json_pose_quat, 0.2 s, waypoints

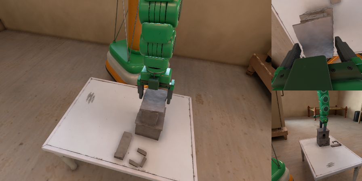R 603 -330 486, 8 7 -99, -76 -65 -10, 94. Camera 867 -604 888, -58 40 -71, 53 84 5
{"arm": {"position": [0.603, -0.330, 0.486], "rotation": [0.047, -0.907, 0.418, -0.021], "gripper": 0.094}}

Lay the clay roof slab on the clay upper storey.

{"arm": {"position": [0.602, -0.330, 0.500]}}
